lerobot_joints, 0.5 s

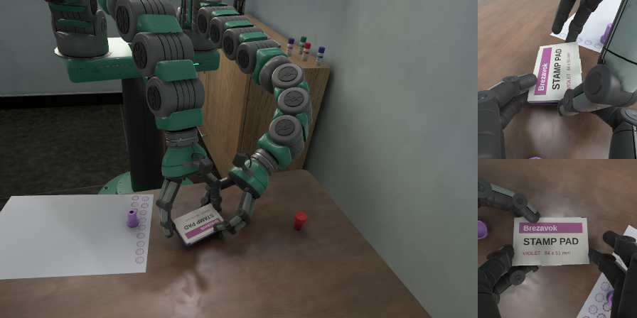R joints 26 22 -22 9 12 17 91, 879 -167 45, 39 0 -92, 18 -98 7, 96, tips 0 -60 145, 12 62 147, -12 44 148. L joints -22 32 12 2 62 25 -10, 883 -126 28, 18 -83 -53, -98 -16 -8, 49, tips 0 33 144, 12 -32 146, -12 -34 146. Camera 1297 -373 519, -67 48 -57, 51 85 12
{"right_j1.pos": 26.5, "right_j2.pos": 22.1, "right_j3.pos": -21.8, "right_j4.pos": 9.0, "right_j5.pos": 12.4, "right_j6.pos": 16.5, "right_j7.pos": 90.6, "right_grip.pos": 76, "right_thumb_x.pos": 0.0, "right_thumb_y.pos": -59.7, "right_thumb_z.pos": 145.1, "right_index_x.pos": 11.5, "right_index_y.pos": 62.2, "right_index_z.pos": 147.0, "right_middle_x.pos": -11.5, "right_middle_y.pos": 43.6, "right_middle_z.pos": 148.3, "left_j1.pos": -22.0, "left_j2.pos": 31.6, "left_j3.pos": 11.8, "left_j4.pos": 1.7, "left_j5.pos": 61.5, "left_j6.pos": 25.2, "left_j7.pos": -9.8, "left_grip.pos": 39, "left_thumb_x.pos": 0.0, "left_thumb_y.pos": 32.8, "left_thumb_z.pos": 144.2, "left_index_x.pos": 11.5, "left_index_y.pos": -32.1, "left_index_z.pos": 145.8, "left_middle_x.pos": -11.5, "left_middle_y.pos": -34.4, "left_middle_z.pos": 146.4}

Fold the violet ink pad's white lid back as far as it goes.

{"right_j1.pos": 24.5, "right_j2.pos": 24.1, "right_j3.pos": -19.6, "right_j4.pos": 5.9, "right_j5.pos": 6.6, "right_j6.pos": 21.0, "right_j7.pos": 91.7, "right_grip.pos": 64, "right_thumb_x.pos": 0.0, "right_thumb_y.pos": -35.7, "right_thumb_z.pos": 145.5, "right_index_x.pos": 11.5, "right_index_y.pos": 62.6, "right_index_z.pos": 146.9, "right_middle_x.pos": -11.5, "right_middle_y.pos": 14.4, "right_middle_z.pos": 143.0, "left_j1.pos": -23.2, "left_j2.pos": 31.4, "left_j3.pos": 12.5, "left_j4.pos": 2.4, "left_j5.pos": 61.3, "left_j6.pos": 24.6, "left_j7.pos": -12.8, "left_grip.pos": 27, "left_thumb_x.pos": 0.0, "left_thumb_y.pos": -10.0, "left_thumb_z.pos": 124.3, "left_index_x.pos": 11.5, "left_index_y.pos": 1.3, "left_index_z.pos": 135.2, "left_middle_x.pos": -11.5, "left_middle_y.pos": 2.7, "left_middle_z.pos": 133.1}
